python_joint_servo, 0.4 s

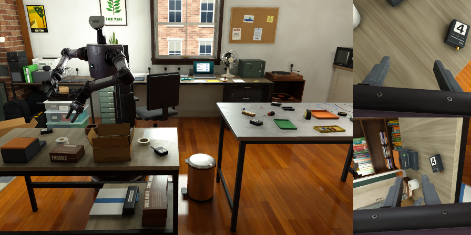R joints 52 88 -86 131 0 -7 158, 467 -166 233, 67 59 -44, -33 -30 -90, 30. L joints 56 63 -89 123 -32 -50 -63, 467 169 109, 60 -10 -80, -6 -100 8, 74. Torso joints 747. Base. Camera 1158 1778 710, -70 -63 -34, -67 74 1
right.servo_j([0.913, 1.530, -1.503, 2.293, 0.007, -0.128, 2.751])
right.gripper.move(0.030)
left.servo_j([0.980, 1.094, -1.550, 2.142, -0.562, -0.866, -1.100])
left.gripper.move(0.074)
torso.move(0.747)
base.move(0.000, 0.000, 0.000)

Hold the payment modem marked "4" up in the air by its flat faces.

right.servo_j([0.911, 1.530, -1.504, 2.294, 0.009, -0.127, 2.750])
left.servo_j([1.044, 0.792, -1.604, 1.952, -0.558, -0.844, -1.280])
